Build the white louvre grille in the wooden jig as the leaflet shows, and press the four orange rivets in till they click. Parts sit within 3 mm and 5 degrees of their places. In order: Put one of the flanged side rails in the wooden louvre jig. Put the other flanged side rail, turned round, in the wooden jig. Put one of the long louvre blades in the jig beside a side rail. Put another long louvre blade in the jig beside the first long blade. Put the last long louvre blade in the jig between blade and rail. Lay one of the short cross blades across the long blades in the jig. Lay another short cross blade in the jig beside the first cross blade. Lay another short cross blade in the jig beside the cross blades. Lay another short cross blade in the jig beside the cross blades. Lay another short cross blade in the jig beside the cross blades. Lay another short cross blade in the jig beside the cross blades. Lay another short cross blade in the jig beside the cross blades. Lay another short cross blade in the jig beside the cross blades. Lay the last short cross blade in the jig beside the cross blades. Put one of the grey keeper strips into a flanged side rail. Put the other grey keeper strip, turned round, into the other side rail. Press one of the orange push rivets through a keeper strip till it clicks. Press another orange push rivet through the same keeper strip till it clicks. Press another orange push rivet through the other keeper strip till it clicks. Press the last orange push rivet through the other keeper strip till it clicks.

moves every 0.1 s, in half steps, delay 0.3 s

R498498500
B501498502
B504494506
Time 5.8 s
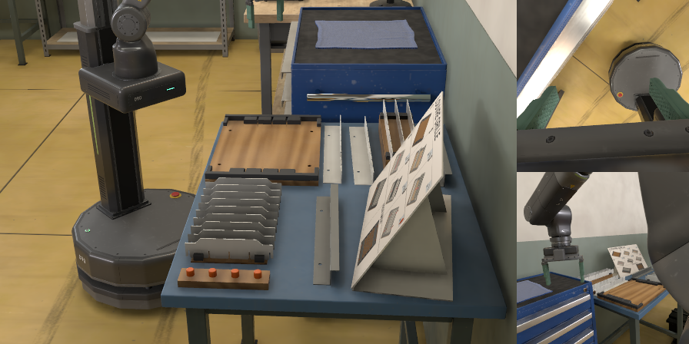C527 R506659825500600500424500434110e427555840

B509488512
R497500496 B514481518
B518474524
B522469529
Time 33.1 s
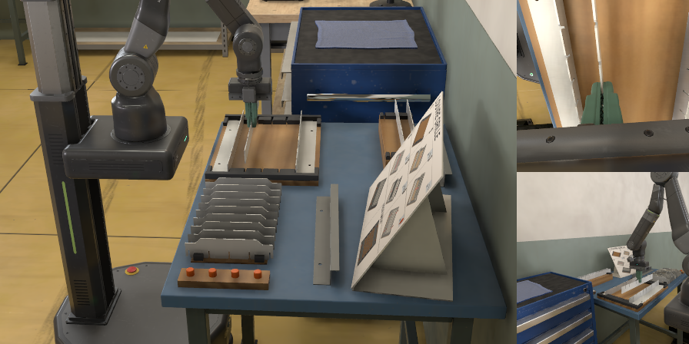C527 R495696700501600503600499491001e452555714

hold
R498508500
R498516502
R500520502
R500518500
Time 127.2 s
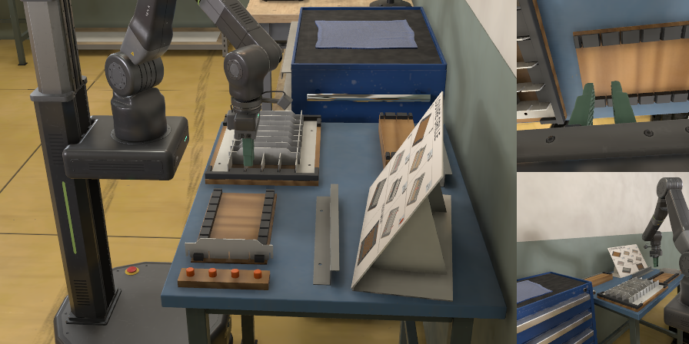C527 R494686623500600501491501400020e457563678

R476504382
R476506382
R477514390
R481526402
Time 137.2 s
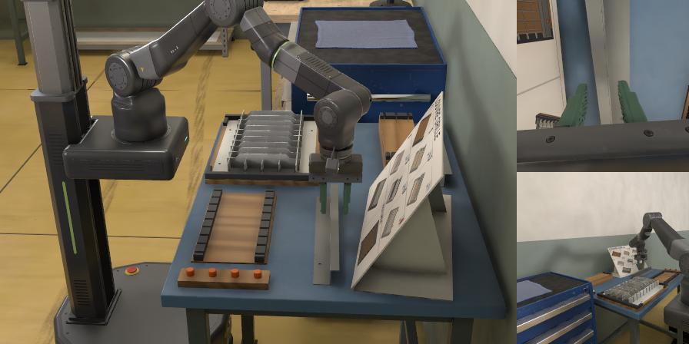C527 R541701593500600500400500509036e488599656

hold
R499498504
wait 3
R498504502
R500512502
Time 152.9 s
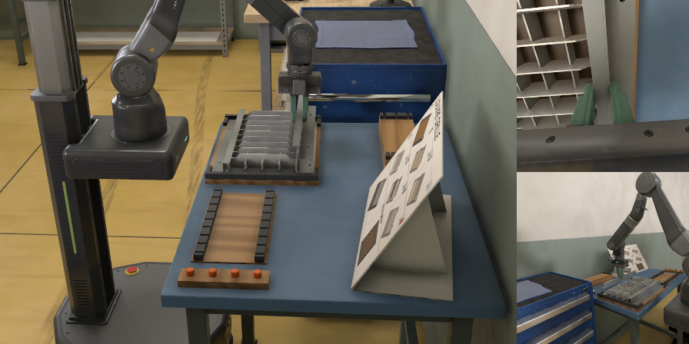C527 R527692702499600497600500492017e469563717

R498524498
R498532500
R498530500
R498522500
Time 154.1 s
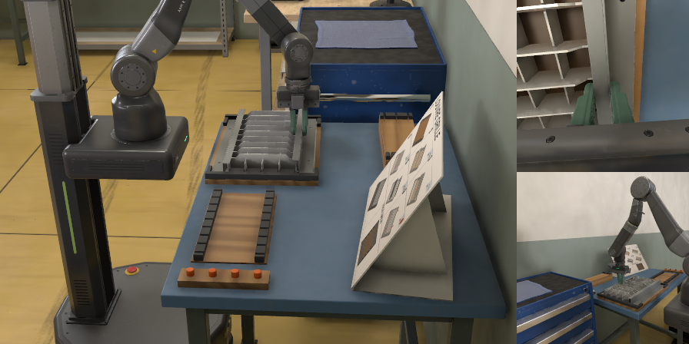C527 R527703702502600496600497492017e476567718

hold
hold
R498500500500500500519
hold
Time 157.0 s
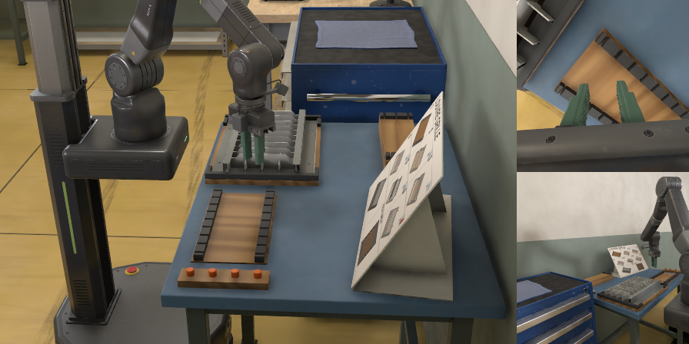C527 R496686625501600499564498423032e457563680

R452506386500534502500
R452508386498536500500
R452508386498536500500
R450510386500534500500
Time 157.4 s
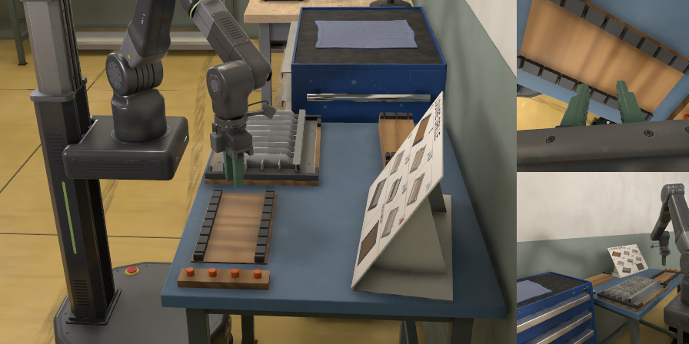C527 R486687600501600500543499409032e455569665

R451514388500534500500
R453520390500534500500
R456530399498530502500
R463538415498524502500
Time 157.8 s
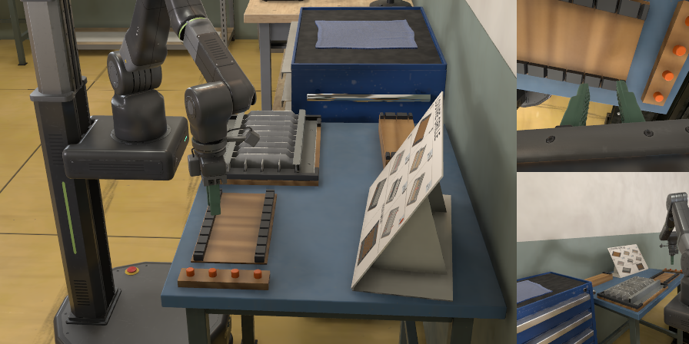C527 R476689575501600500518500402032e453579649

R478540449498516500500
R490534477
R497518496498502500500
hold
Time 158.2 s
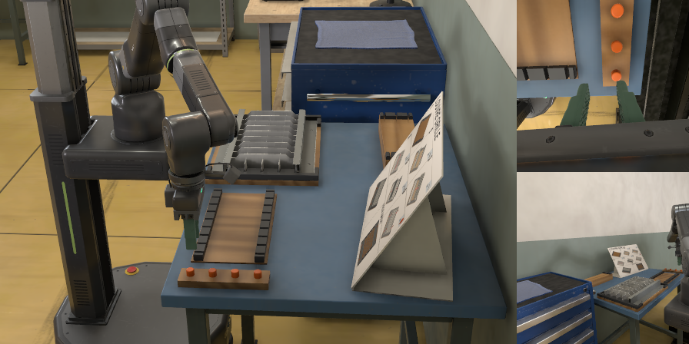C527 R467695553500600500495500400032e451593633

R500498502
hold
hold
hold
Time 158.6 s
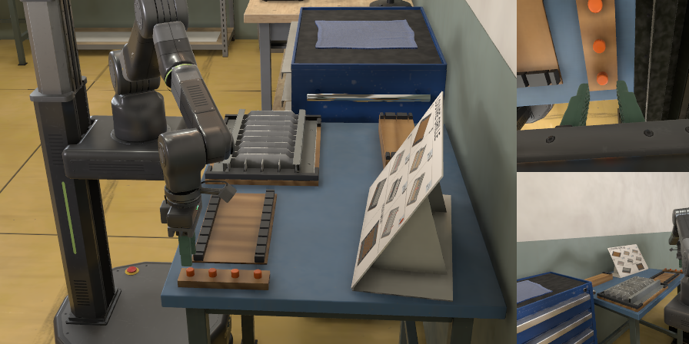C527 R466700550500600500492500400032e451597630

hold
R501498504
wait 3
R498506502
R498516502500500498500
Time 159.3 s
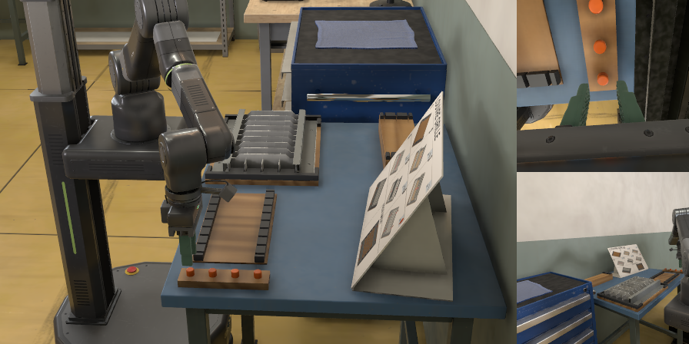C527 R466700550500600500492500400032e451597630

R498528502
R498534502
R498532502
R498522502500500500468
hold
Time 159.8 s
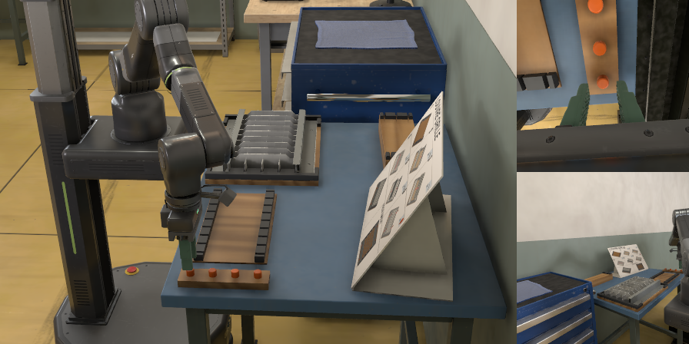C527 R466704550500600500492500400032e451599629

hold
hold
hold
hold
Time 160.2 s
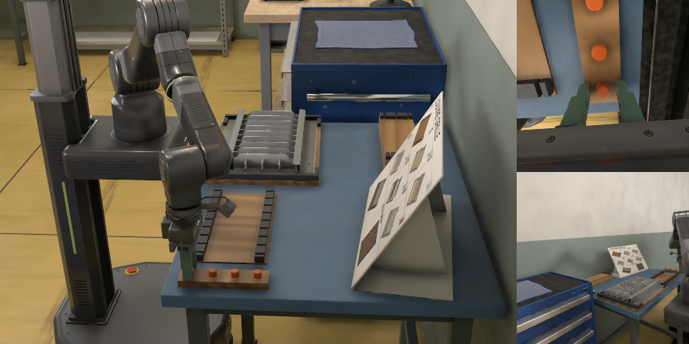C527 R466709550500600500492500400028e452601628

hold
R498490502
R498480502
R498472502
R501466504
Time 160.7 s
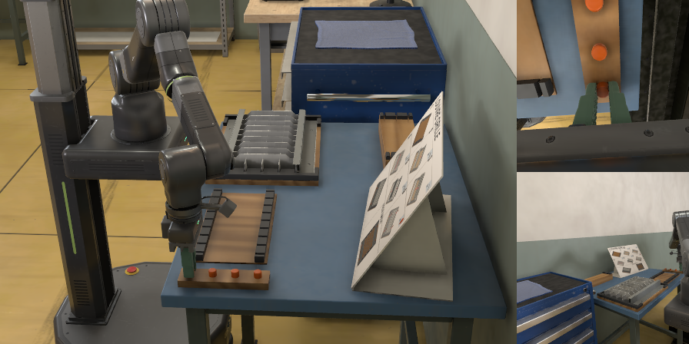C527 R466709550500600500492500400013e452601628

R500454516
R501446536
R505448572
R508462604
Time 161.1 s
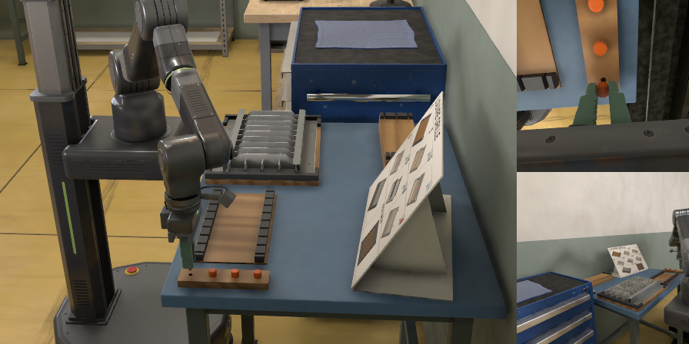C527 R466703550500600500492500400013e451598629

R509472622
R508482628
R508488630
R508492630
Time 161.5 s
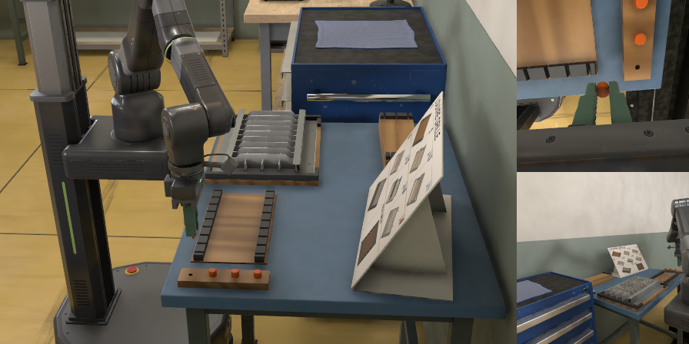C527 R467693567501600499492499400015e450584641

R508494630
R509494628
R509496628
R510498630
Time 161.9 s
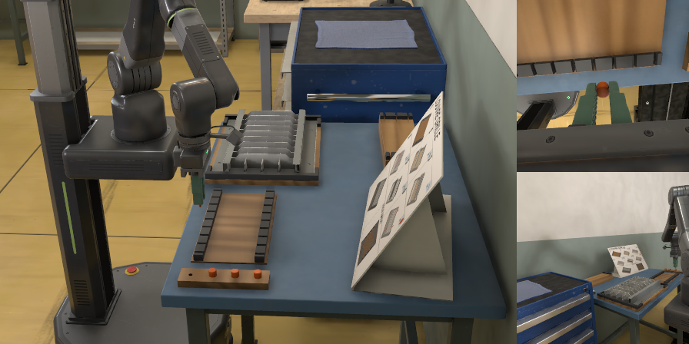C527 R469691595501600499492499400014e449570658

R508498630
R508498630
R510502630
R509504628
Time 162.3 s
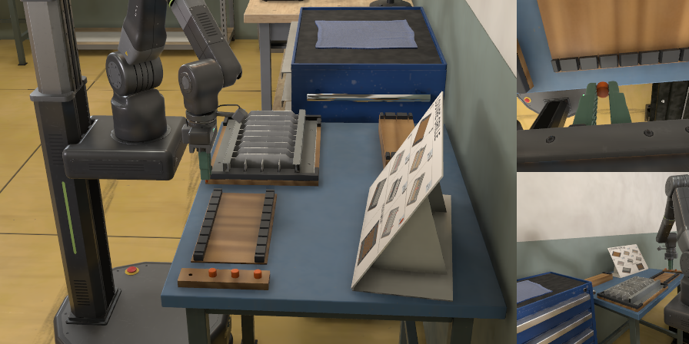C527 R470691622500600499492499400013e447561675

R509508628
R509514626502500500500
R510528616
R507538596
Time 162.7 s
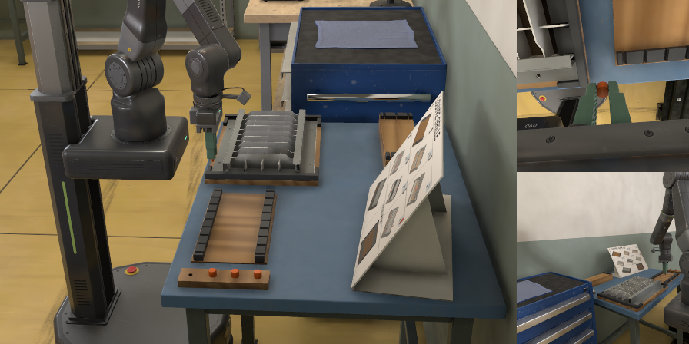C527 R472691650500600499492499400013e444555691

R505540560
R504536528
R501524508
R500508502
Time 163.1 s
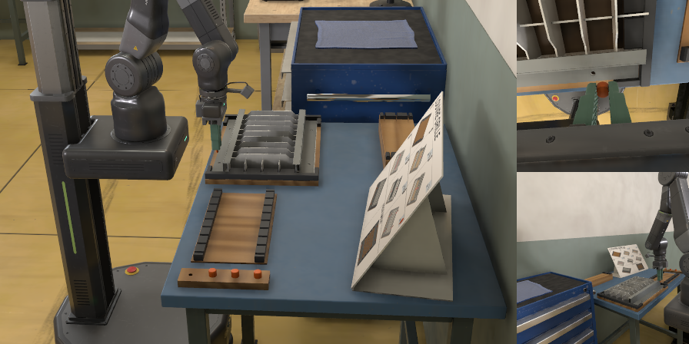C527 R473698673500600499492499400013e447554701

hold
hold
hold
hold
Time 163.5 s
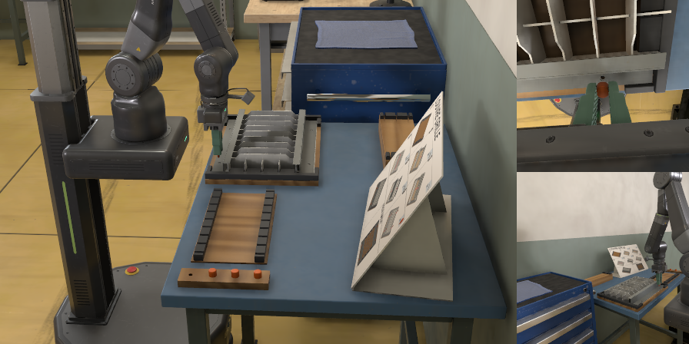C527 R473702675500600500492500400013e453556700

R500500500
hold
R500500500
R500500500
hold
R500500500
R500502500
R500506500
R500512502500500502500
R498518502
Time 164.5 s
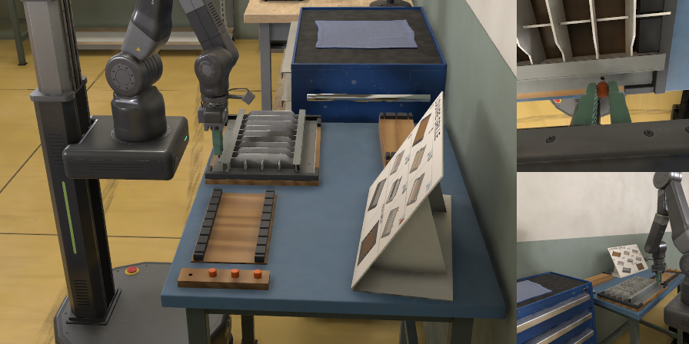C527 R474702674500600500492500400013e453557700

R500518502
R500518500
R498512500
R498506500
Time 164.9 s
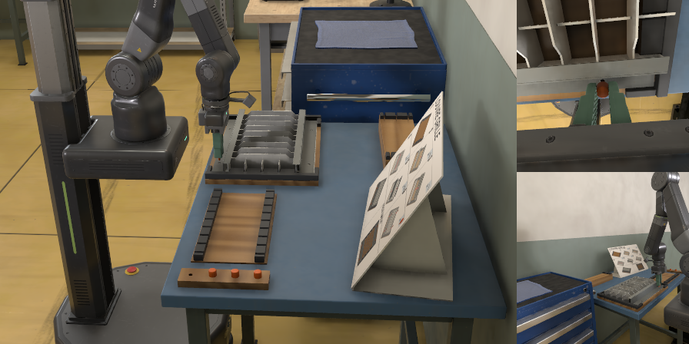C527 R474704674499600500492500400013e457558698

hold
hold
hold
R500508502
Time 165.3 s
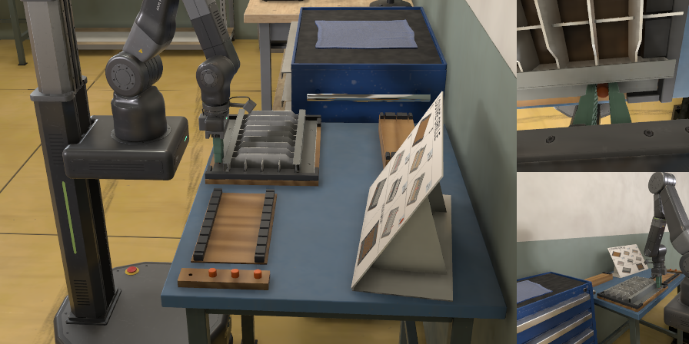C527 R474707674500600500492500400013e460560697

R500516502
R500518500
R500518500
R500520500
R500518500
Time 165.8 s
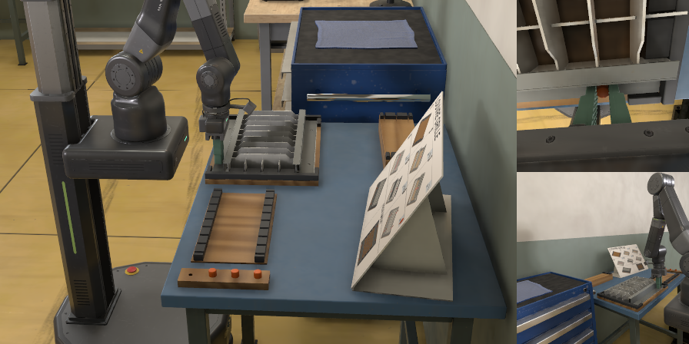C527 R474708675499600500492500400013e462561697

R500506500
R500496500
R500494500
hold
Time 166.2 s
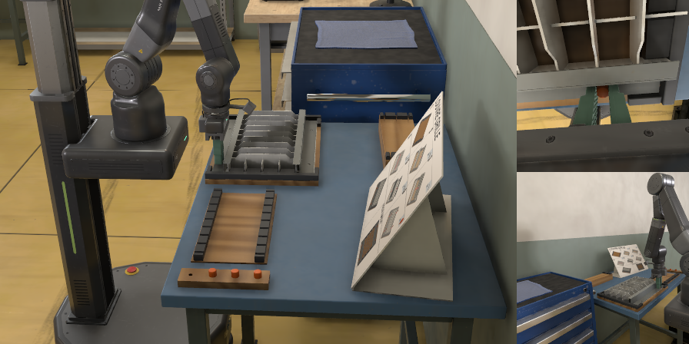C527 R474708675500600500492500400013e463561696

hold
R500500500
R500506500500500500519
hold
hold
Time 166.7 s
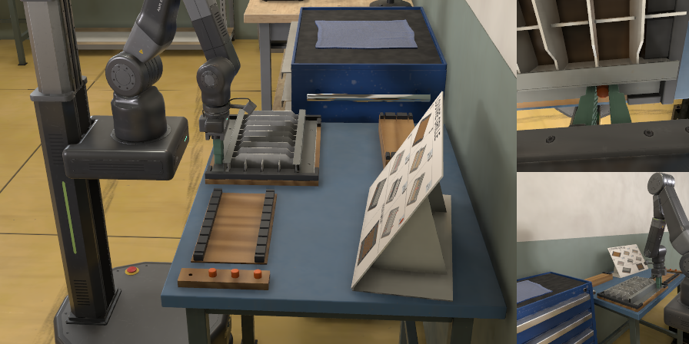C527 R474708674499600500492500400013e462561697

hold
hold
R498500502
R498496502
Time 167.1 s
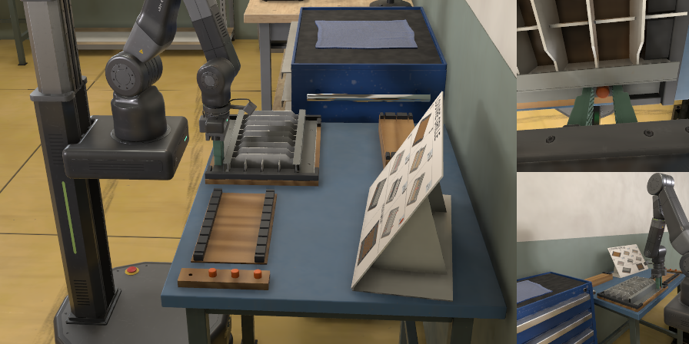C527 R474709674499600500492500400032e463561696

R498484502
R498468498
R498450484500502500500
R497442464
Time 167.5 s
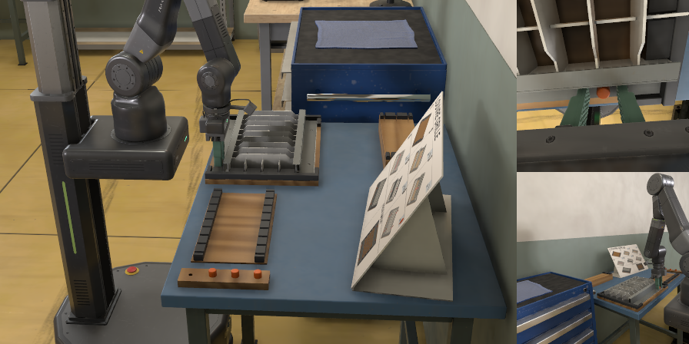C527 R474708675499600500492500400032e463561696

R495448430
R496458397
R500472379
R501482372
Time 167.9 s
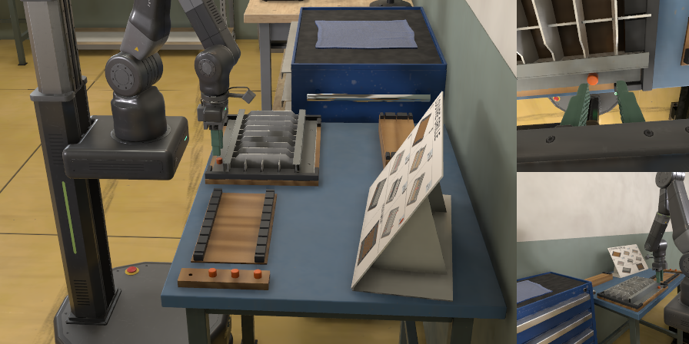C527 R473698669499600500491500400032e450556699

R502488370
R502490370
R503494372
R503496372
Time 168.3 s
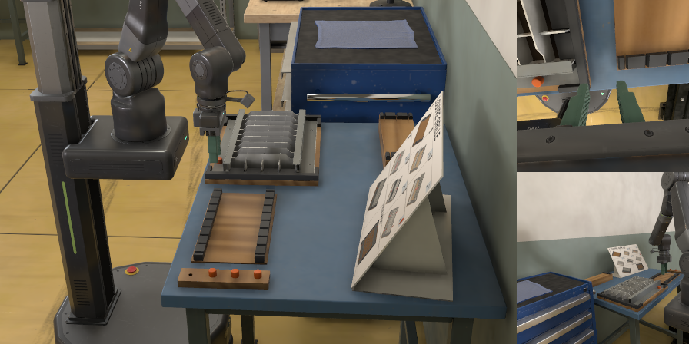C527 R474692643499600501491501400032e447556689

R505496372
R503496372
R503498372498500498500
R503500372
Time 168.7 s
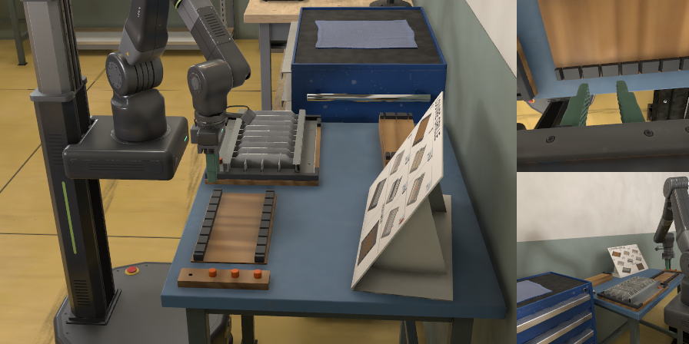C527 R475690615499600501491501400032e450562674

R503500374
R503502374
R503506374
R503512376
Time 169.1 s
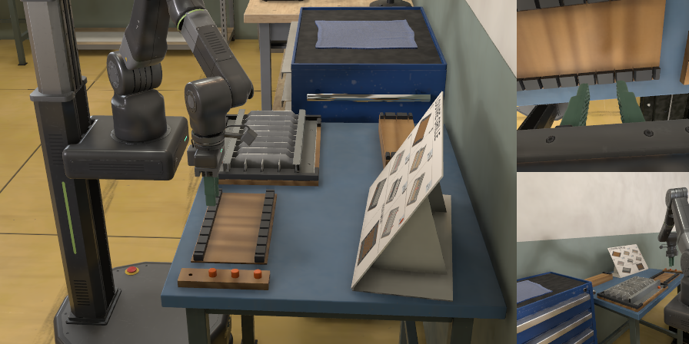C527 R476690587500600501491501400032e453572658

R503524388
R502536405
R501540441
R498536476
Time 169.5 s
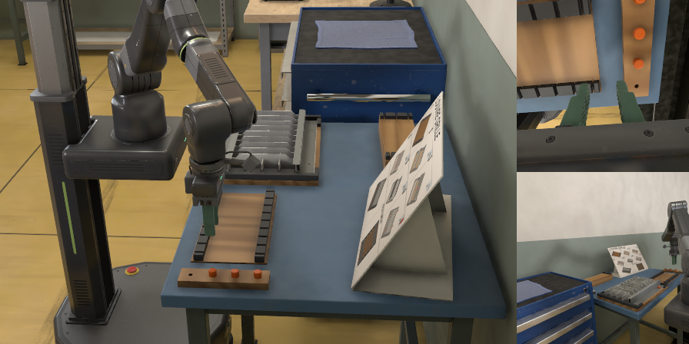C527 R477692560500600501491501400032e455587641

R499520496
hold
hold
hold
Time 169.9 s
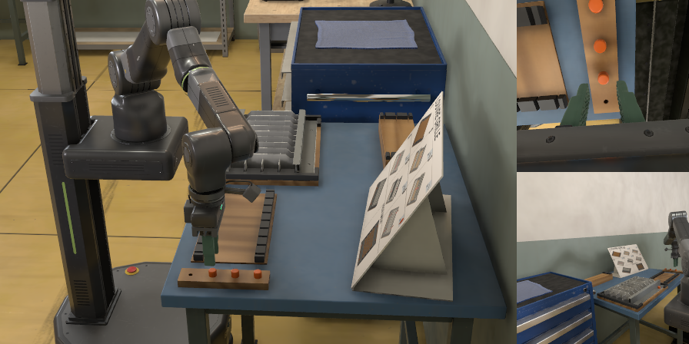C527 R477700549500600500491500400032e457601630

hold
hold
R499496504
hold
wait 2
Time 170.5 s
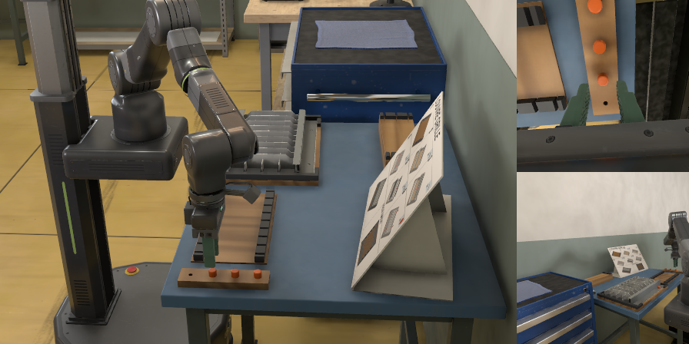C527 R477701549500600500491500400032e457601630

R498506502
R498514500500498498500
R498526500
R498534500500500498500
R498532502
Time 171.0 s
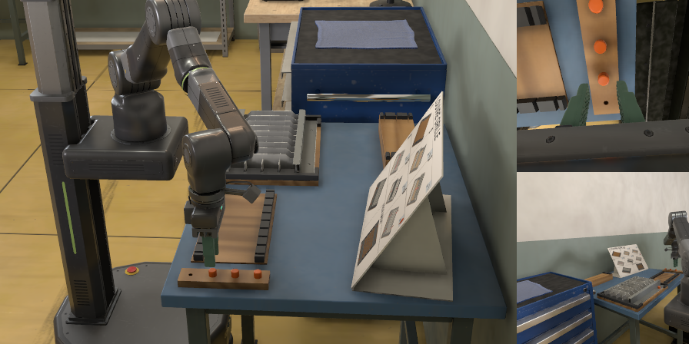C527 R477701549500600500491500400032e457601630

R498518502500500500468
R498506502
hold
hold
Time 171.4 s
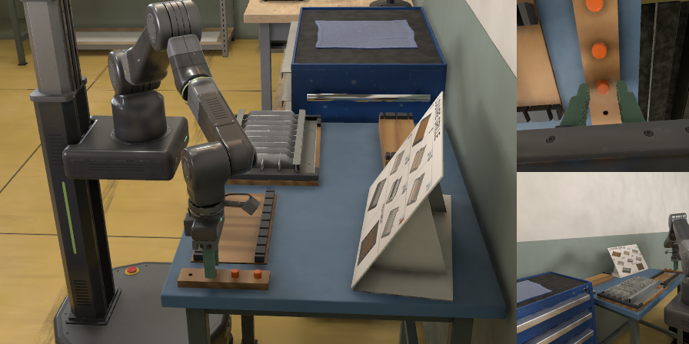C527 R477708549501600500492500400032e457604628

hold
hold
hold
R498490502
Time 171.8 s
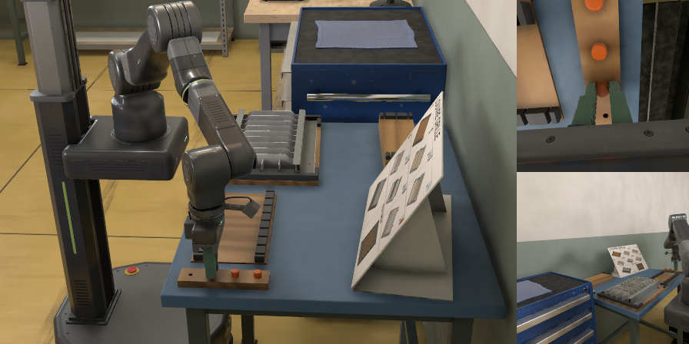C527 R477709549501600500492500400014e458605628

R498480502
R498472502
R501466504
R501454520
R500446542
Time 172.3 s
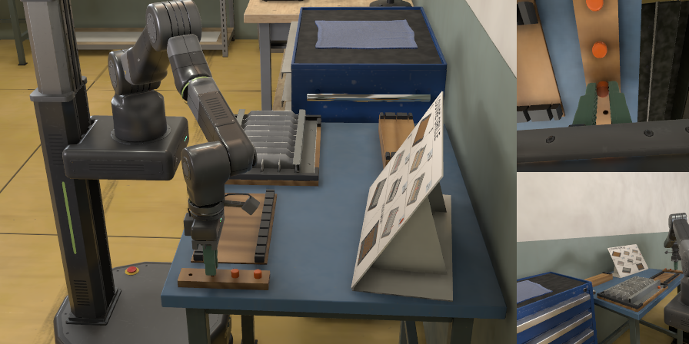C527 R477706549501600500492500400014e457604628

R500450577
R498462608
R499474624
R499482628
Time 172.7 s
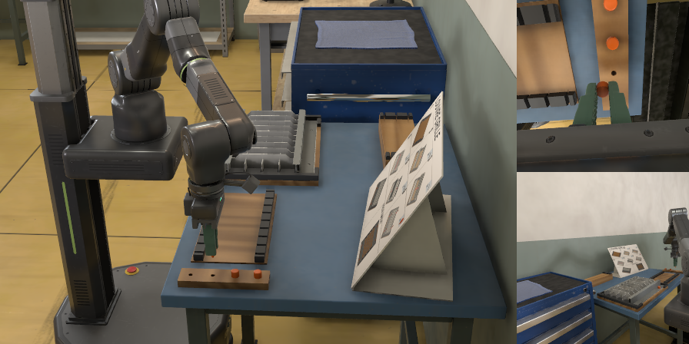C527 R477697555501600500492500400013e456596633

R499488628
R499488628
R500490630
R502492629
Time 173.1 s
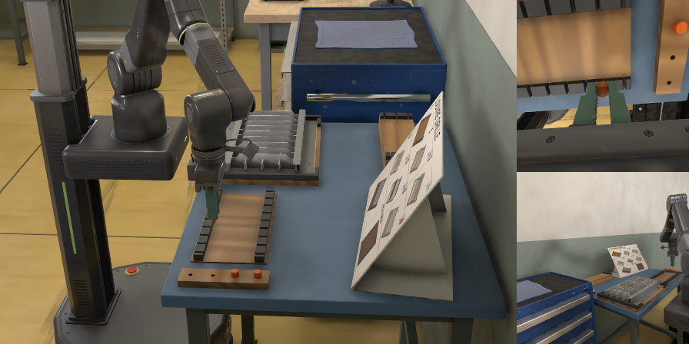C527 R477692581501600499492500400013e454579649

R502494629
R499496628
R499496628
R500496630
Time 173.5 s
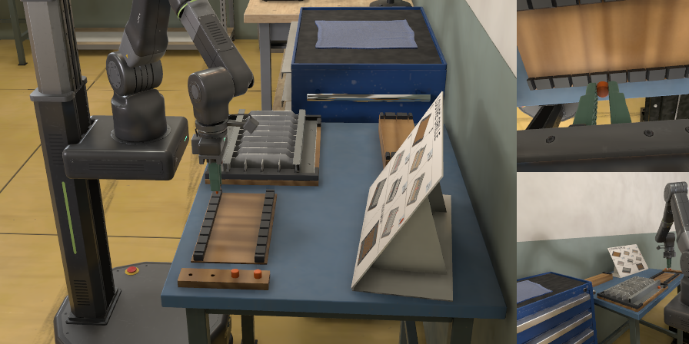C527 R477690608501600500492500400013e452567666

R502496629
R502498629
R501498627
R501498627
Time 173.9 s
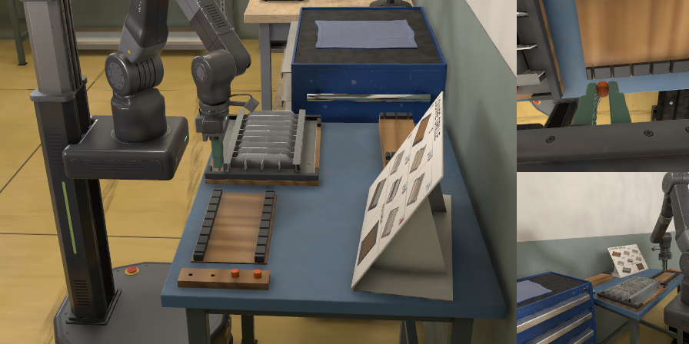C527 R477690636501600499492500400013e448559683

R502498629
R502500629
R501500627502500500500
R501502627
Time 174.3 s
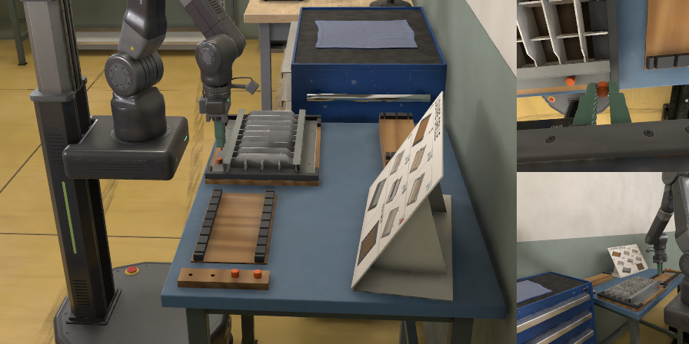C527 R476690663501600499492499400013e443554698

R504504629
R504508629
R508512628
R509516626
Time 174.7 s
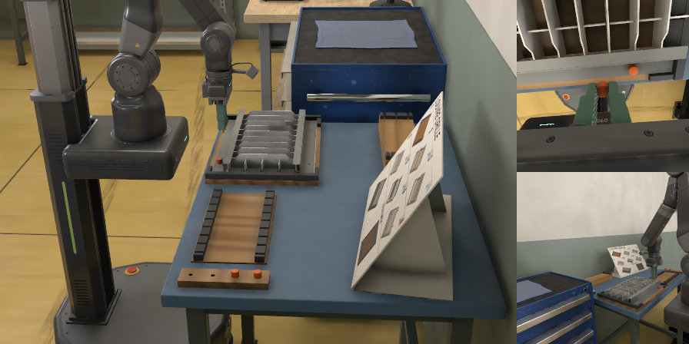C527 R476690691500600499492499400013e436551710

R510528616
R510540602
R510542567
R507536533
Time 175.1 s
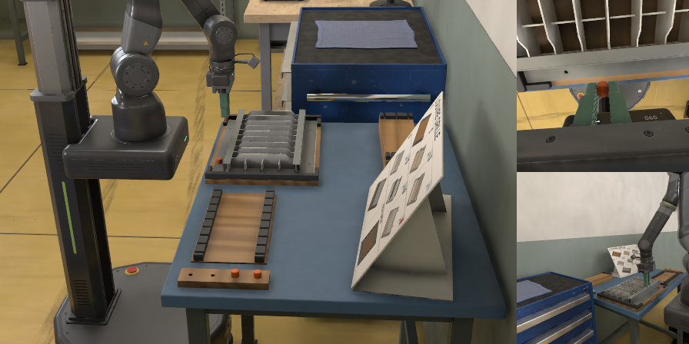C527 R477693717501600499492499400013e435551719

R503522510
hold
hold
hold
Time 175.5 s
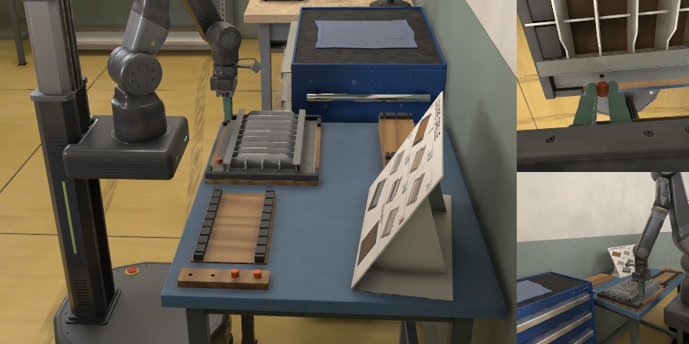C527 R478701729500600500492500400013e447555730

hold
hold
hold
R502500498
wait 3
